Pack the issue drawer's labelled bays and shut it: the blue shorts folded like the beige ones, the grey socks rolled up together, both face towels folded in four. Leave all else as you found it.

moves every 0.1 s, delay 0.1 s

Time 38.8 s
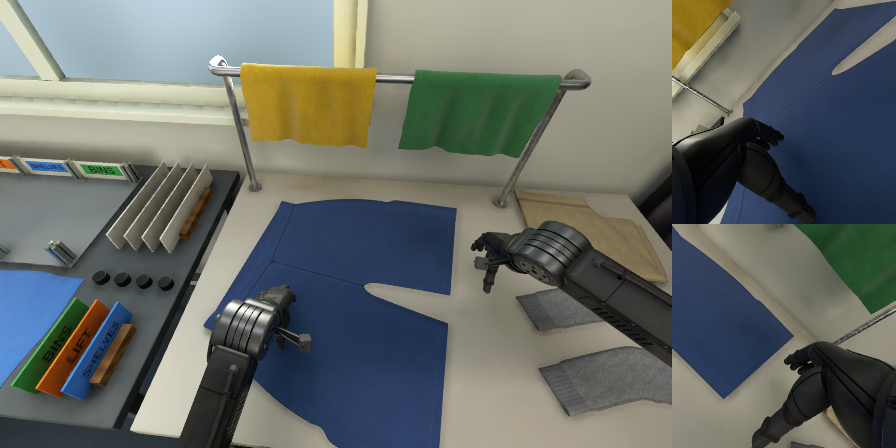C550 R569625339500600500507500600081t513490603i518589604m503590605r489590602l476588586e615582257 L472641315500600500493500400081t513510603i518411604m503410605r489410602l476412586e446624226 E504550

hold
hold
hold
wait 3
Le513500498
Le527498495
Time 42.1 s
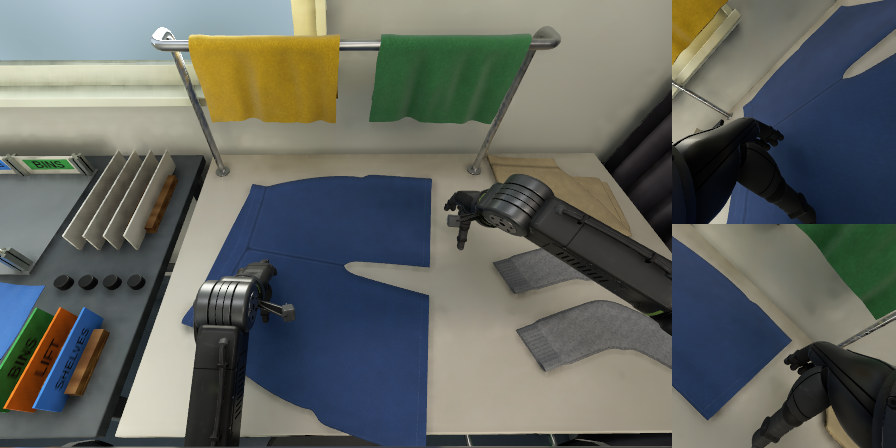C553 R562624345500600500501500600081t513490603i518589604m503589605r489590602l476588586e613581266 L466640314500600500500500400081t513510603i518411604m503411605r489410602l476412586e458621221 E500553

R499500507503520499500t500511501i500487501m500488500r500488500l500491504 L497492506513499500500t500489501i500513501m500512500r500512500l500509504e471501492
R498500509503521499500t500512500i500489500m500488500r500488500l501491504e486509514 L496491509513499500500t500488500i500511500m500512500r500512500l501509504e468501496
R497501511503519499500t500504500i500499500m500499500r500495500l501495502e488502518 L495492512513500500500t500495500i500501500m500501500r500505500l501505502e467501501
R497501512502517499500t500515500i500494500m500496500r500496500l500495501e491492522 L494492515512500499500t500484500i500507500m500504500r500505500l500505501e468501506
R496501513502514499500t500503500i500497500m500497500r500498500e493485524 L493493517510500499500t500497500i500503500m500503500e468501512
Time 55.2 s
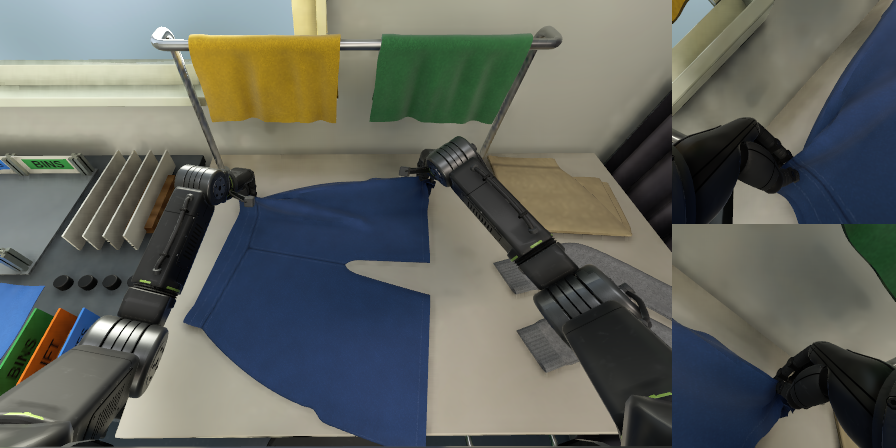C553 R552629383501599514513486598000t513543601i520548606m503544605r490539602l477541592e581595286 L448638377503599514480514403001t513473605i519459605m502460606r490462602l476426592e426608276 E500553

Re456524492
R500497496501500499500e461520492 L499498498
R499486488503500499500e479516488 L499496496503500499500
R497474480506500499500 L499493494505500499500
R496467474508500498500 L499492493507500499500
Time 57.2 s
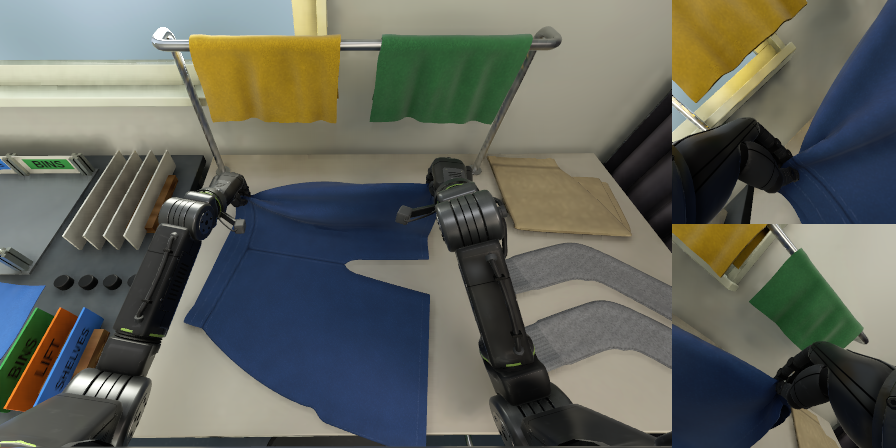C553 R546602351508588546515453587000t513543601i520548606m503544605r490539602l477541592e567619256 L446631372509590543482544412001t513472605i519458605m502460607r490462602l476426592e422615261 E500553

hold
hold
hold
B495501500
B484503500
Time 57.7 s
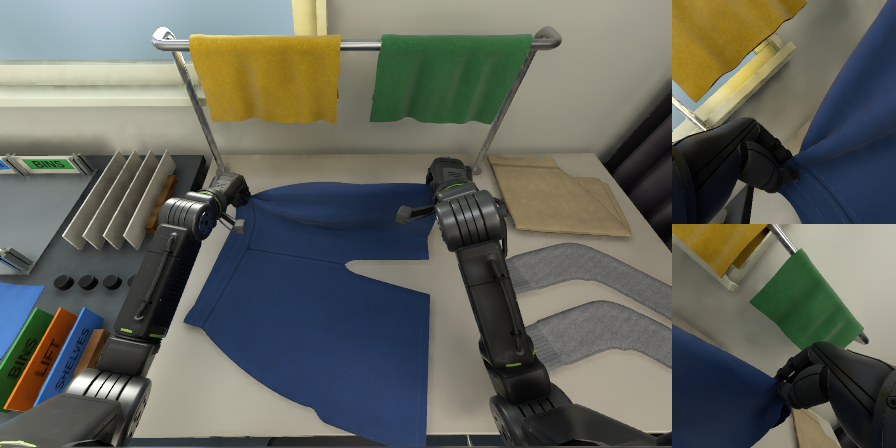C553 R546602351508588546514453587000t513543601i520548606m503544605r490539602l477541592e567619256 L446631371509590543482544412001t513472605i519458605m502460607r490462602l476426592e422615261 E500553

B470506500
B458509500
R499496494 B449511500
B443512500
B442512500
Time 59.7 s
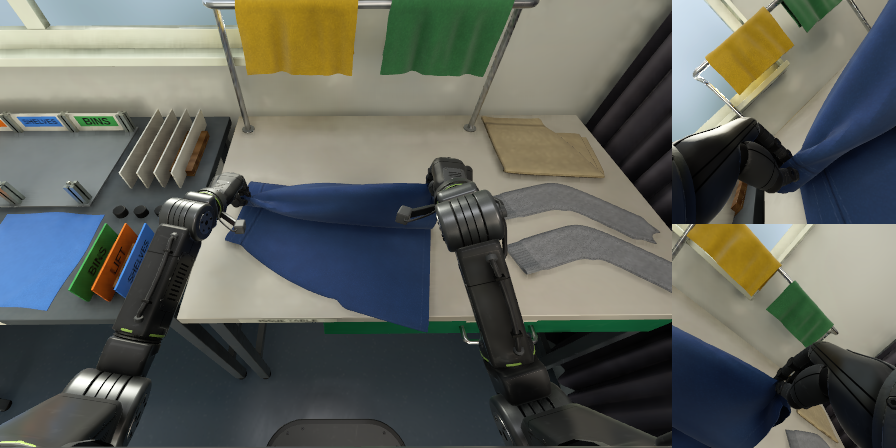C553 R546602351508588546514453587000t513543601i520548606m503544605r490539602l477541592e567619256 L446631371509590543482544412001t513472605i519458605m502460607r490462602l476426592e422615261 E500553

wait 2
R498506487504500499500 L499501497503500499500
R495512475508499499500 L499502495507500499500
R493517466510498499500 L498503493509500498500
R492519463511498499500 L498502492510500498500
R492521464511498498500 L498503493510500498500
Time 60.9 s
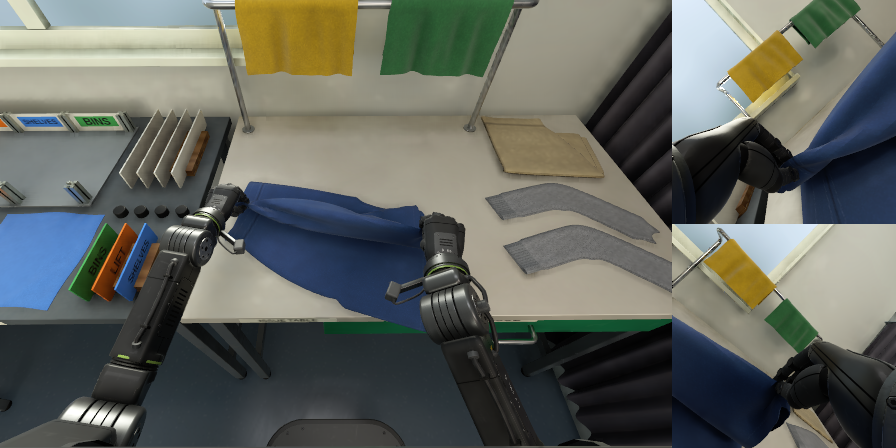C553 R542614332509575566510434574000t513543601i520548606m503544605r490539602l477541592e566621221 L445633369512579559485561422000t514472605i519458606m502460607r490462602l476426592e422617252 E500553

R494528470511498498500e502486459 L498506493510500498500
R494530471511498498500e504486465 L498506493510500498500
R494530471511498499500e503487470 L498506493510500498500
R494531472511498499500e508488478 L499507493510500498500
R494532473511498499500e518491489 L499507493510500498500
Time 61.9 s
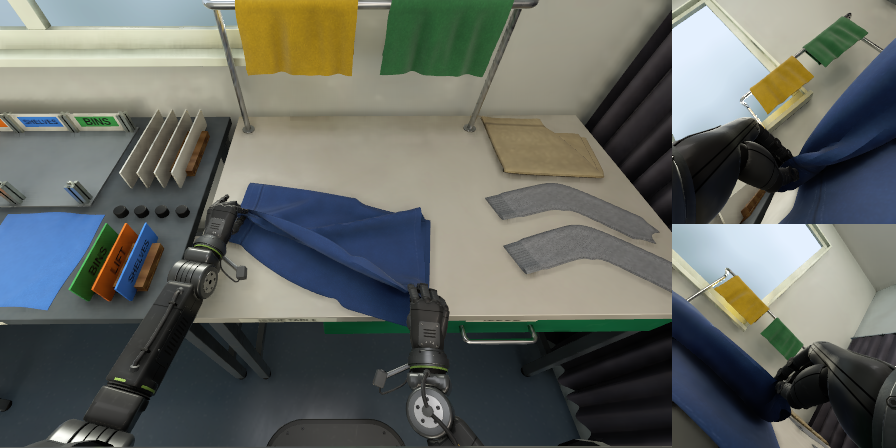C553 R537636312508553584505415553000t514543601i520548606m503544605r490539602l477541592e573613202 L444638365516562577488579439000t514472605i519458606m502460607r490462602l476426592e420618246 E500553

hold
hold
hold
R500503497497500500500 L499502497498500501500
R499508496494500501500 L499504496495500501500
R499511495492500501500 L499505495493500502500
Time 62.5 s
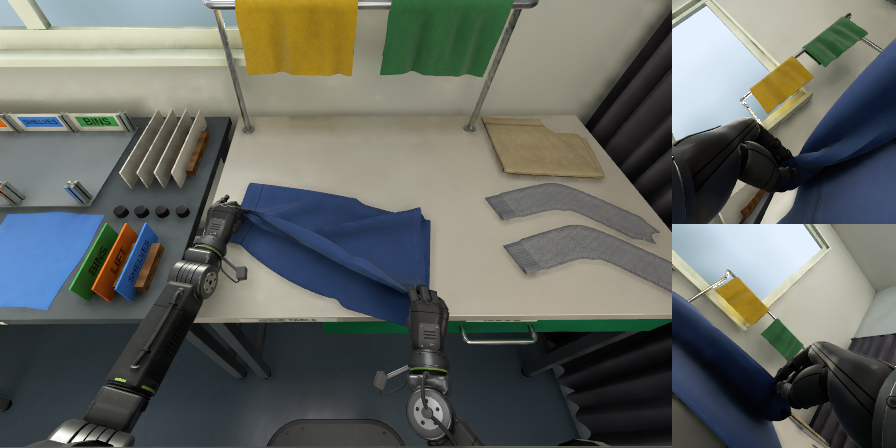C553 R537636312508554584505416553000t514543601i520548606m503544605r490539602l477541592e573613202 L444638365516562577488578439000t514472605i519458606m502460607r490462602l476426592e420618246 E500553

R500512495492500501500 L499505495492499502500
hold
R500504497497500500500
R500501499 L500500499499500500500
R500500499 L500499499
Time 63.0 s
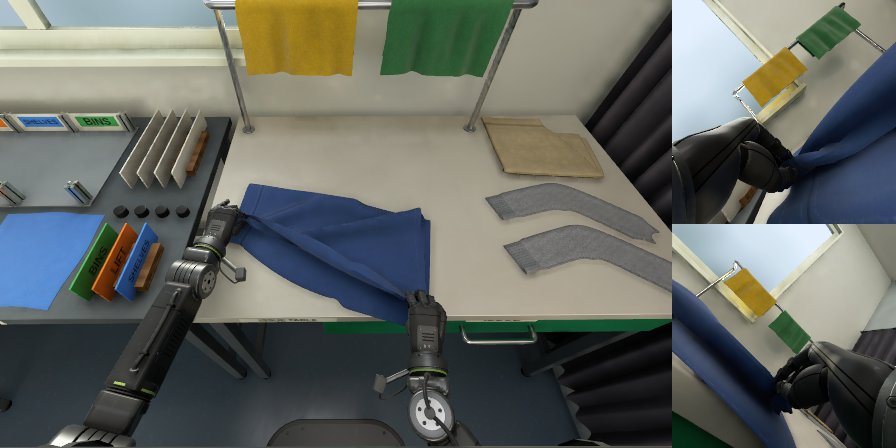C553 R537640310507561579506421561000t514543601i520548606m503544605r490539602l477541592e571612200 L444640363514569571487572432000t514472605i519458606m502460607r490462602l476426592e420618244 E500553

hold
hold
R501500499497500500500t503517490i497483492m501494497r500501500l500502500 L500499499498500500500t503470486i497518491m502509494r500498500
R501500499494500501500t501502498i497493496m500502499r500507501l499506500 L500500499496500501500t501484493i498504497m501498497r499489502l500506501
R500500499492500501500t499484503i498505499m500510500r499515501l498515501 L500499499494500501500t499502499i499490500m500488499r499483501l501511500
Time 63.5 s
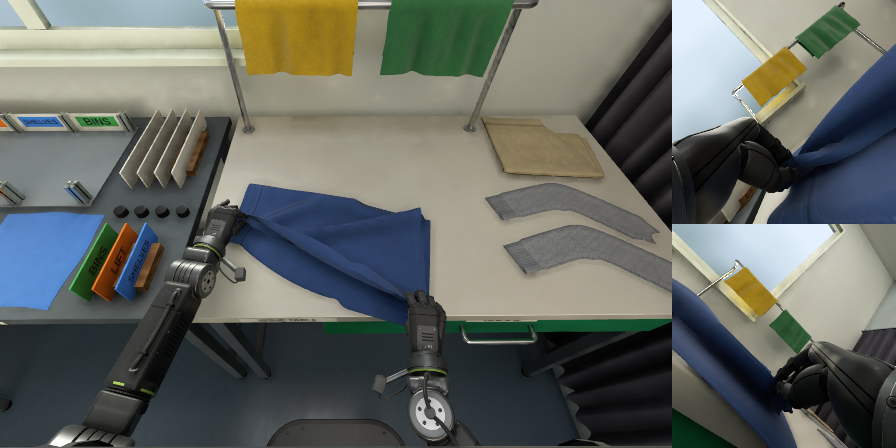C553 R537641310507562578506422562000t514543601i521548606m503544605r490540602l477541592e571612200 L444640363514570570487572432001t514472605i519458606m503459607r490461602l476426592e420618244 E500553

R500499498491500501500t498477503i497509499m500513500r500517500l499517500e489499492 L500500499492500502500t499509500i500485500m498485499l501510500
R500499498490500501500t498476503i498509499m500514500l501513499e493499495 L500499498492500502500t499511501i500485499m499486499r500491499l500505499
R500499498489500501500t499487501i499507500m500507500r501507499 L500499498491500502500m500492499
R499499498489500501500t500496500i499502500 L500500498491500502500t500503500i500497500m500497500r501496499l500502499
R499499497488500501500t500501500r500501500 L500500497490500502500
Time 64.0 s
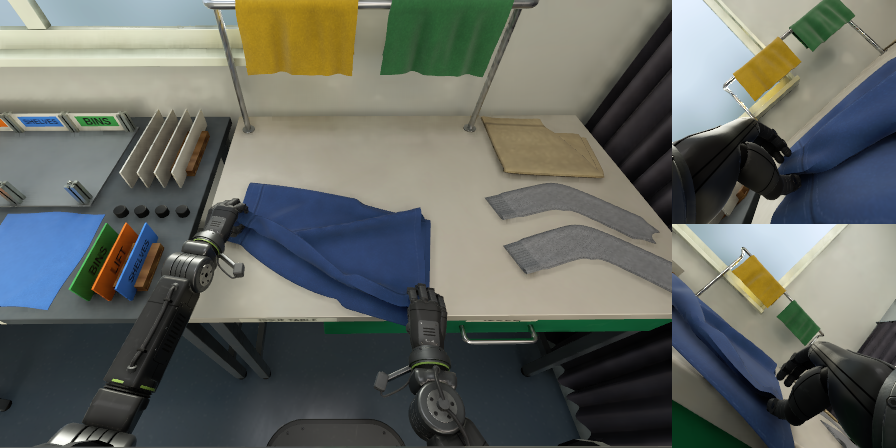C553 R537641310507572569507431572027t513519604i518559605m503559605r490558602l476560592e567612197 L444641363512577563485564425027t512480605i518441605m503441605r489444603l477438592e421618245 E500553

R499499496487500501500 L499500495489500502500t500499500
R499500494486500501500 L499499494489500502500i500501500m500501500
R499500493486500501500 L499499493488500502500
R499500492486500501500 L499500493488500502500
R499500494490499501500 L499500495491500502500
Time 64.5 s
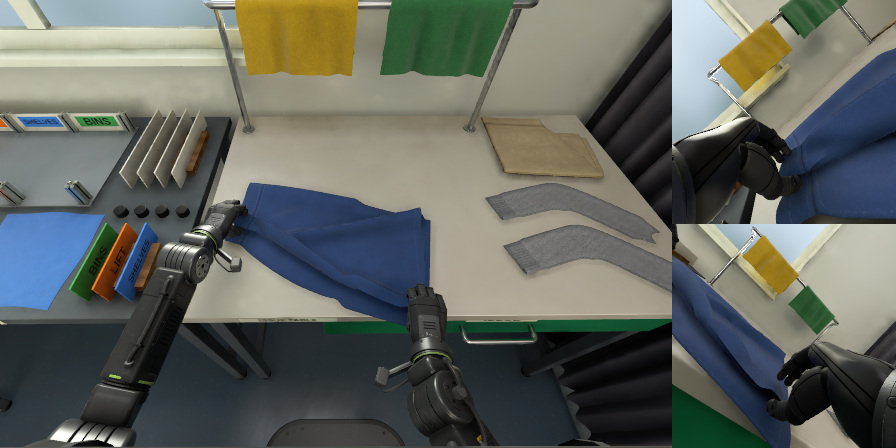C553 R537641308506583555508445583026t513520604i517559605m503559605r490559602l477560592e569612199 L443641361510586550483551416026t512480605i518441605m503441605r490441602l477439591e420618246 E500553

R499500496494499501500
L500499498
R500500499
hold
hold
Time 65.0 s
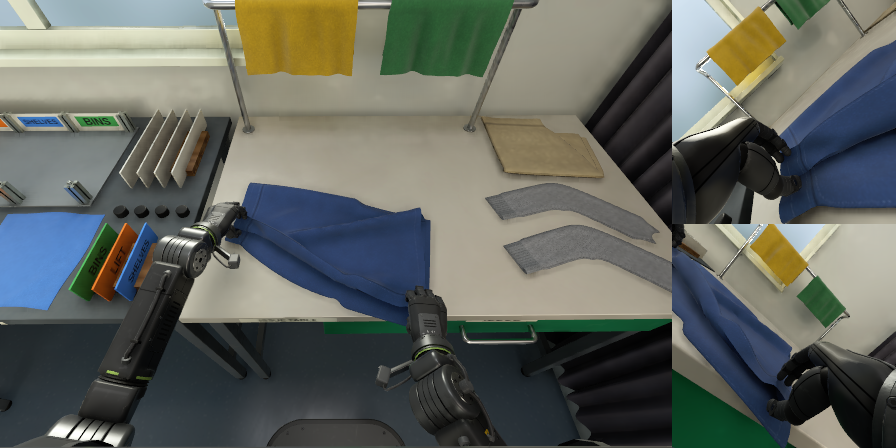C553 R536642306504588547508453588026t513520604i517559605m503559605r490559602l477560592e572613201 L443641359509590543483544412026t512480605i518441605m503442605r490441602l477439591e420617248 E500553

hold
hold
R501500500
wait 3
R500498501497501500500t500496500i500504500m500503500r500504500l500505500 L502497501496501501500t500503500i500498500m500497500r500497500l500498500
R500496503493501500500t500490500i500510500m500509500r500510500l500510500 L503495503491501502500t500508500i500492500m500492500r500492500l500494500
R499496505491502501500t500485500i500514500m500514500r500512500l500514500 L504494504487502503500t500513500i500487500m500487500r500489500l500487500
R499496505490501501500t500483500i500517500m500517500r500514500l500515498 L504493504486502503500t500516500i500484500m500485500r500487500l500486499
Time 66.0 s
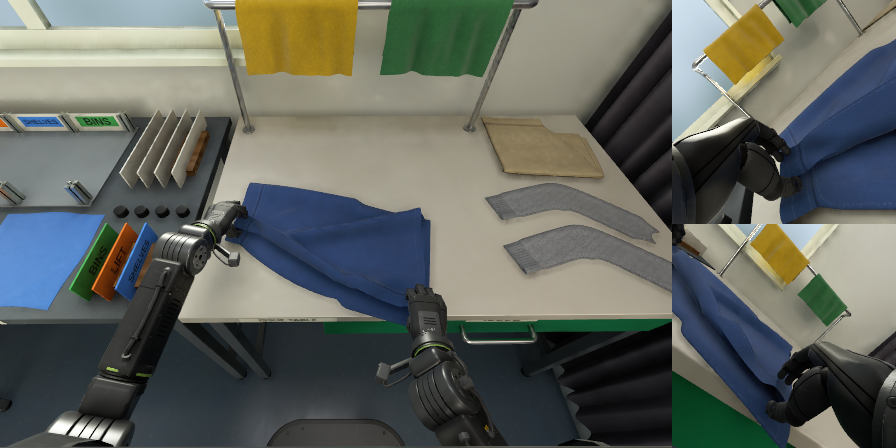C553 R537641307505590544509456589034t513516604i517563605m503563605r490563602l476565592e572613202 L443641360508592540482540410032t512483605i518438605m503438605r490438602l477437591e419617249 E500553

R498497504491502501500t500482500i500517500m500517500r500515500l500514496 L504494504486502503500m500489500r500488500
R498497502491501501500t500487500i500513500m500513501r500515500l500509496 L503494503487502503500
R498497502492501501500t500492500l500506497 L503496502487503503500
R498498501492501501500m500503500 L502496501488503503500
R498499501493501501500 L502498501488503503500
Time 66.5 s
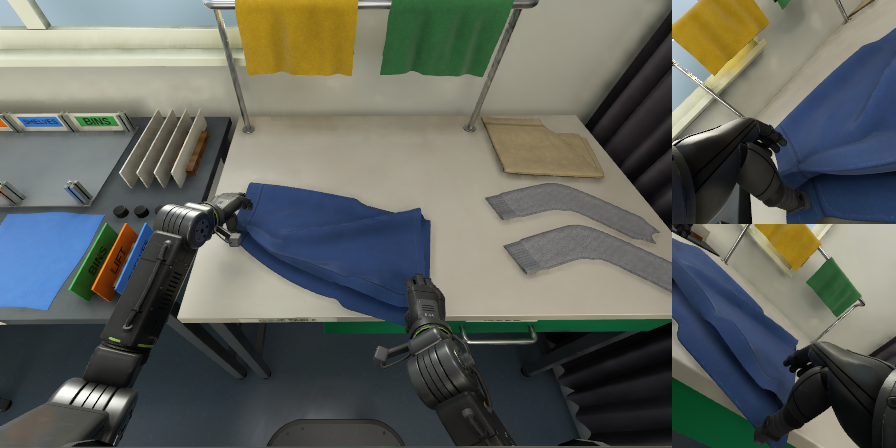C553 R536640308504595532511468594081t512493604i518586605m503586606r489586603l476584588e571616208 L445639361505598521478521405063t512498605i518423605m503423605r490422602l477423591e418614259 E500553

R498501500493501501500 L502499501488502503500
R498503500493501501500 L501500500488502503500
R498504499494502501500 L501501500488502503500
R498506499494502501500 L501502499488502503500
R497506498494502501500 L501502499489502503500
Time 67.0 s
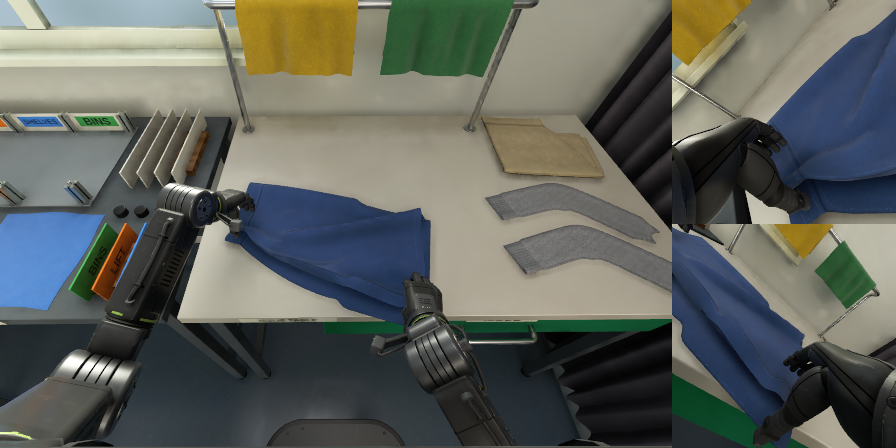C553 R535641308503598522513478597081t512492604i518586605m503586605r489587602l476586587e569618212 L445639361501600503474504404064t512499605i518423605m503423605r490422602l477423591e418611267 E500553

R497507497495501501500 L501502498490502503500
R497507497496501501500 L501502498491502503500e499492513
R498506496497501500500 L500502497493502502500
R498505495498501500500 L500502497495501502500e493492507
R498503494 L500502495
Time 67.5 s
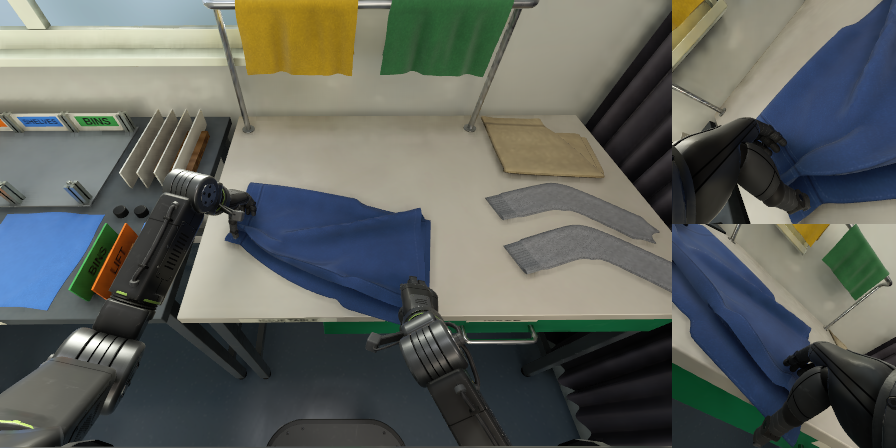C553 R534644307502599515516485598081t512492604i518586605m503586605r489587602l476586587e567619214 L445641360497599489471489405064t512499605i518423605m503423605r490422602l477423591e419608272 E500553

R498502493 L500502494e489495499
R498502491 L499501491e487496495
R497502489 L498501489e485496493
R497501487 L497501486e485497491
R498501485 L497501484e485497489
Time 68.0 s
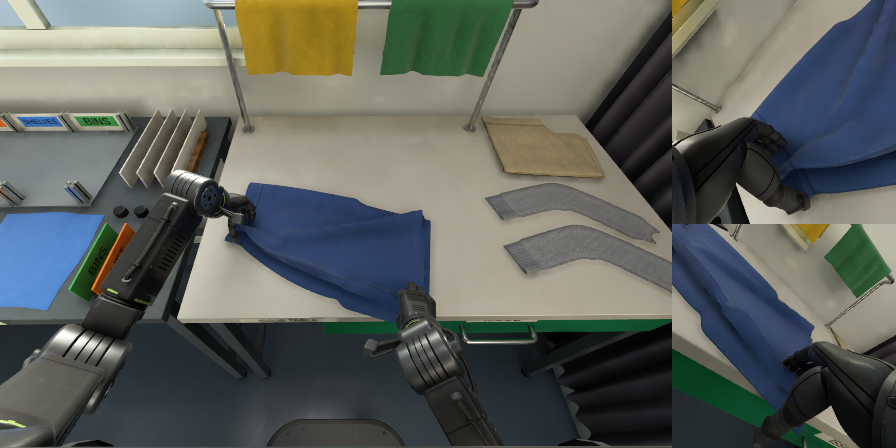C553 R533646305502599514516486598081t512492604i518586605m503587605r489587602l476586587e566618211 L445642357495599487471486405064t512499605i518423605m503423605r490422602l477423591e414606272 E500553

R498501484 L497501483e484497488
R498501484 L497501483e484497488
R498500488 L498501487e489497492
hold
L500500497
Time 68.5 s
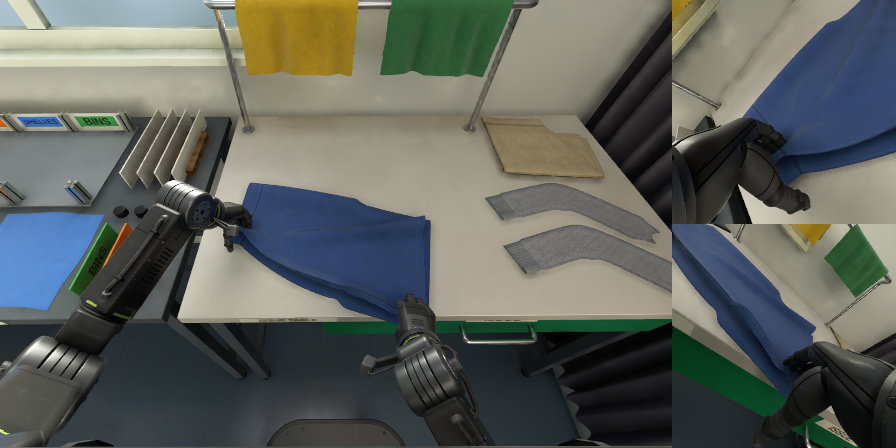C553 R532646299502599514516485598081t512492604i518586605m503587605r489587602l476586587e566616206 L444642351496599487471486405064t512499605i518422605m503423605r490422602l477423591e408605267 E500553

R501500499
Lm501500500
hold
R500500497 L500499497
R499500493 L500499495e494498498
R498500489 L499498492e490495496
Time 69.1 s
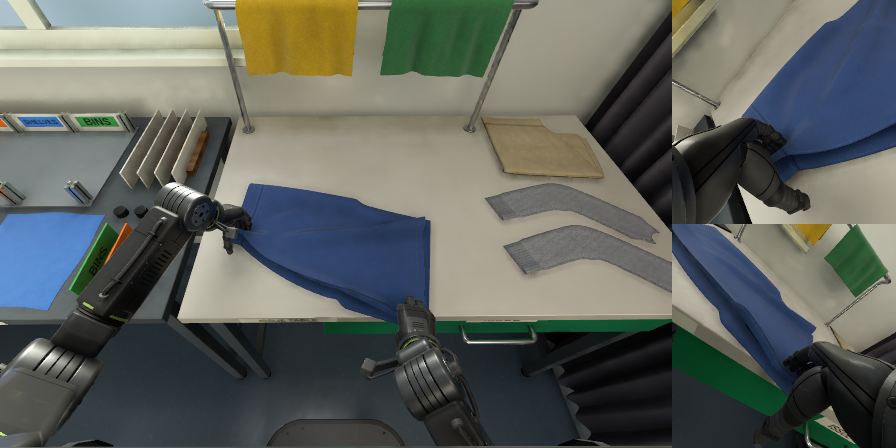C553 R531646298503599514516486598081t512492604i518586605m503587605r489587602l476586587e567616205 L443643350496599487471486405064t512499605i518422605m504422605r490422602l477423591e407604267 E500553

R498500486 L499498490e487494495
R498499485 L498497488e487494494
R498499486 L498497487m499500500
R498499485 L497495487
R498498485 L497493486e487493492
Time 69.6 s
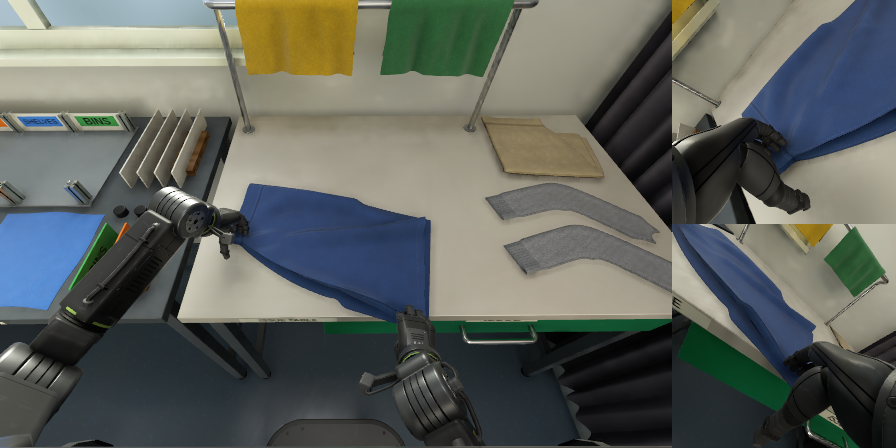C553 R530646293502599514516485598081t512492604i518586605m503587605r489587602l476586587e567614201 L443642346496599487471486405064t512499605i518422605m503422605r490422602l477423591e403602265 E500553

R498497485 L497490485e483489493
R499494486 L496487485e480484495
R501492488 L496486486501500499500e480483494
R503489492502499500500 L495486488502500499500
R505487494505498500500 L494486489505500498500
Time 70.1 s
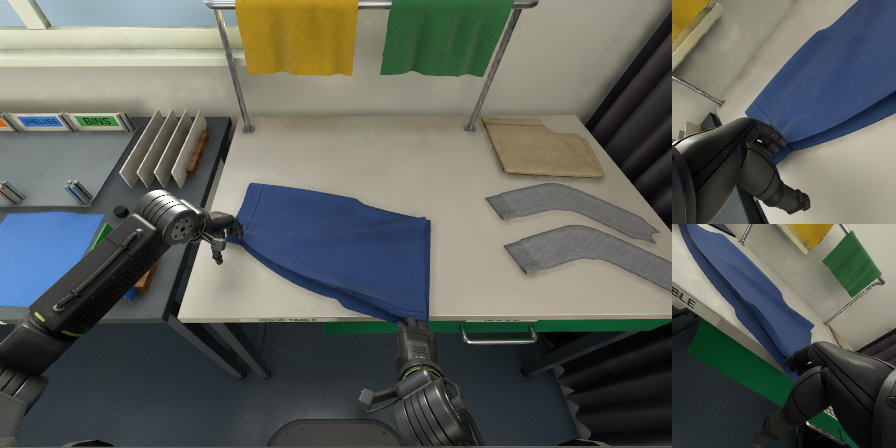C553 R530644287503599514516485598081t512492604i518586605m503587605r489587602l476586587e567611196 L441637341496599488471487405064t512499605i518422605m503422605r490422602l477423591e396598262 E500553

R507484495509496499500 L493486490509500497500
R509481496512495498500 L492486491512500496500
R508483497512495498500 L491486493515500495500
R505489498 L492488495514500496500
L495493497
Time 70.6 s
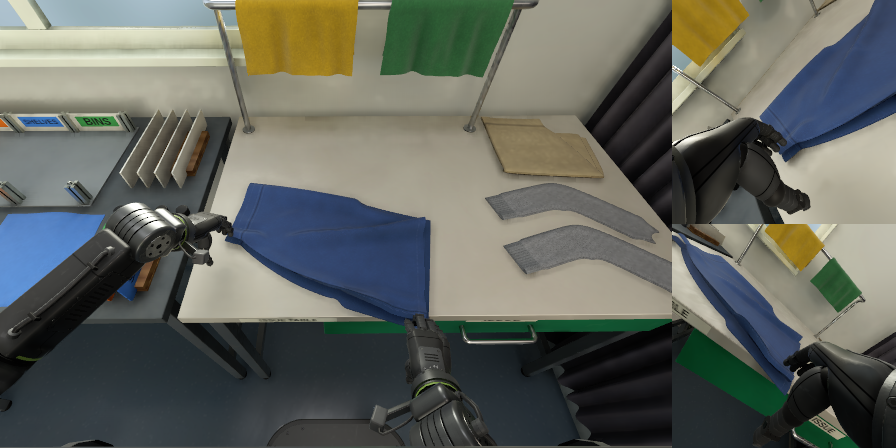C553 R533637287503596527510473596081t512492604i518586605m503587605r489587602l476586587e573606191 L438632338501600503471503404064t512499605i518422605m503422605r490422602l477423591e389594254 E500553

R501498499
hold
hold
hold
R495496513 L499493497502502499500
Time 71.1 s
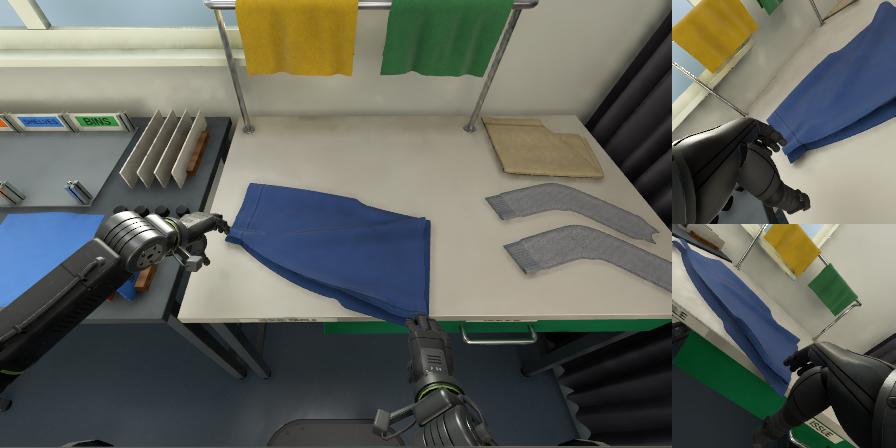C553 R533636286503596529509471595081t512492604i518586605m503587605r489587602l476586587e574605190 L437631338502600508471509405064t512499605i518422605m503422605r490422602l477423591e387592250 E500553

R489492526500501501500 L498486496504503499500
R484491535500502501500 L495480493505505498500
R483492537e471529540 L493477490506506498500
R483494536499501500500e473526541 L491474487507508497500
R483497535498501500500e474522541 L490471484507509497500
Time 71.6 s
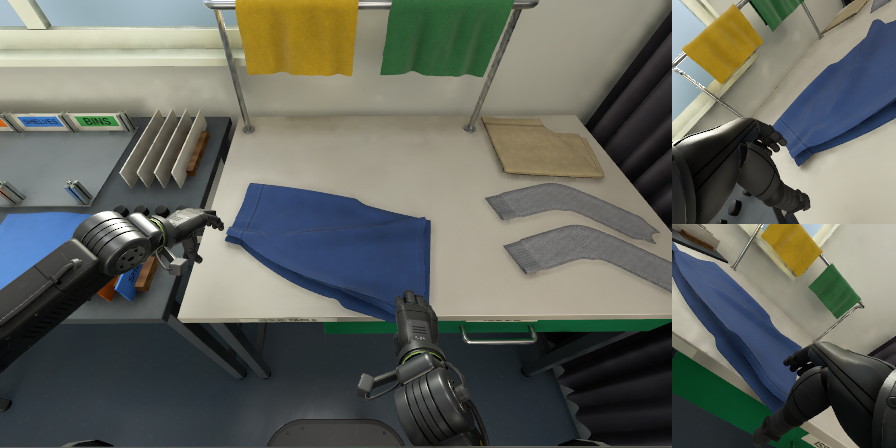C553 R528634298503596529511471595081t512492604i518586605m503587605r489587602l476586587e567613200 L435624335505599514466515407064t512499605i518422605m503422605r490422602l477423591e383588247 E500553

R484502534493501501500e472519544 L487468481508511496500
R484507533488500502500e471517548 L483466478509512496500e468406485
R486510528486500502500e480512534 L488467479509513496500e475373504
R489511520487500502500e479508534 L491471479507513496500e489375512
R493512515489500502500e480505525 L492475478505513495500
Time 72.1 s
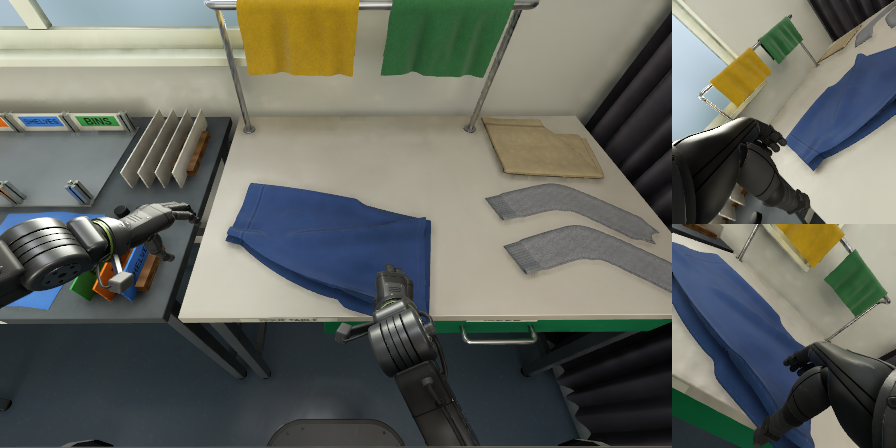C553 R522637311502599516512484598081t512492604i518586605m503587605r489587602l476586587e556622218 L429612329513596526454529416064t512499605i518422605m503422605r490422602l477423591e372559240 E500553

R495513511490500502500e480505518 L486476475504512495500
R496515506e486502508 L479473470505512495500
R496516501 L475471467505514495500
R498516498 L476473469505513495500
R499513496 L480478475504511496500
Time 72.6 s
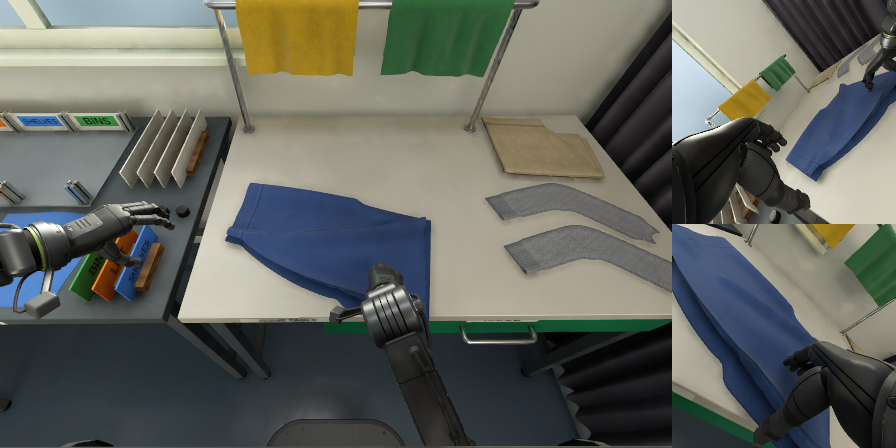C553 R519643314500600506513494599081t512492604i518586605m503587605r489587602l476586587e550623225 L423600318524592530441539429064t512499605i518422605m503422605r490422602l477423591e373527237 E500553

R499508494 L488486485
R499504491 L494493492501504499500
R498501488
R498500485
R498500484
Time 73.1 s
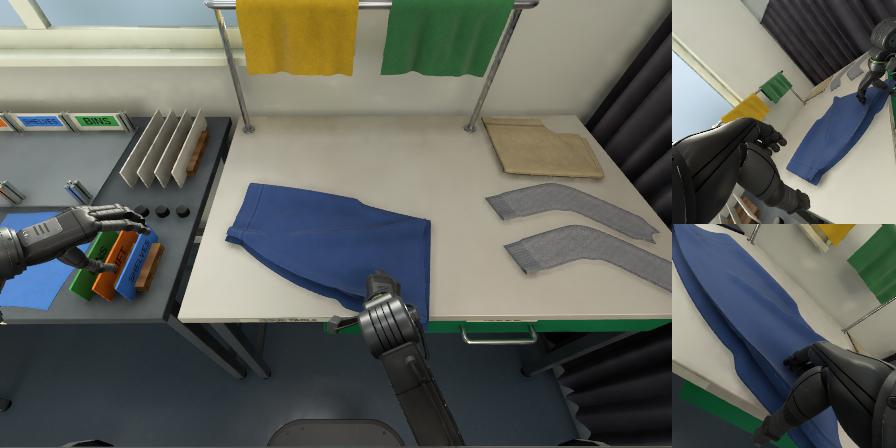C553 R518645311500600506513494599081t512492604i518587605m503587605r489587602l476586587e550622221 L419596313530591530437542435064t512499605i518422605m503422605r490422602l477423591e376518233 E500553

R498500483
R498501485
R498499487
R498496490
R498491493m500498500
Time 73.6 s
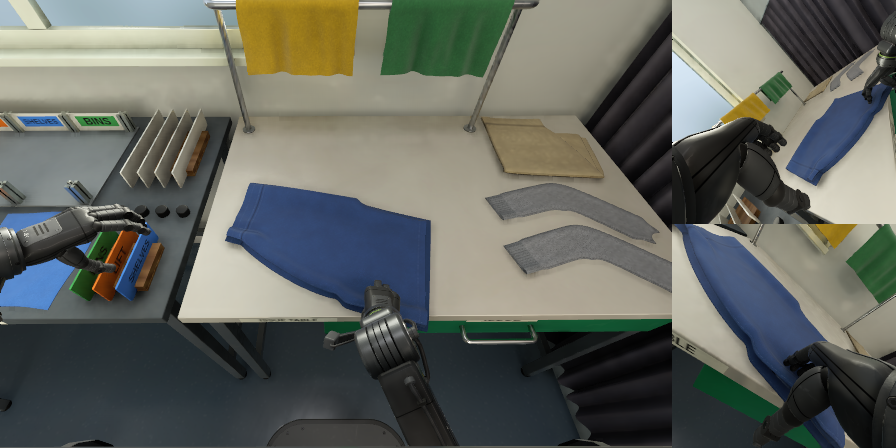C553 R517645305500600506513494599081t512492604i517587605m503588605r489587602l476586587e550621216 L419596313530591530436542435064t512499605i518422605m503422605r490422602l477423591e376517233 E500553

R498485496
R498481498m500499500
R498485499m500501500
Rm500501500
R500497499
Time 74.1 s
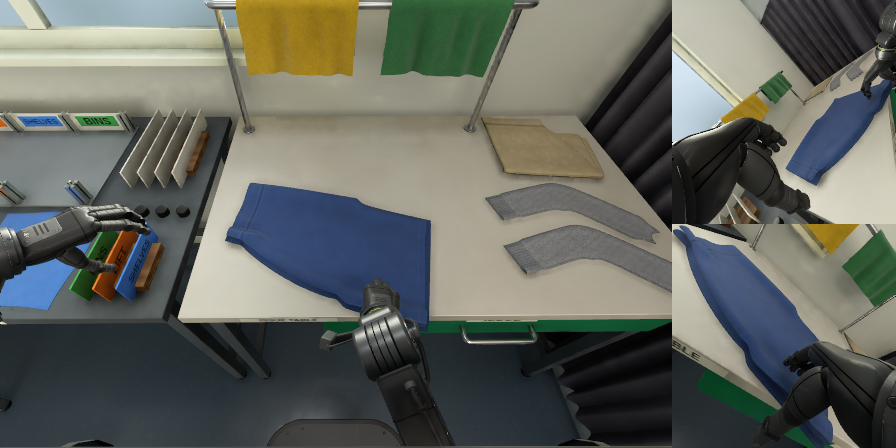C553 R516640304500600506513494599081t512492604i517586605m503586605r489587602l476586587e548621216 L419596313530591530436542435064t512499605i518422605m503422605r490422602l477423591e376517233 E500553

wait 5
L502499500
hold
hold
hold
B501501500
B509504500
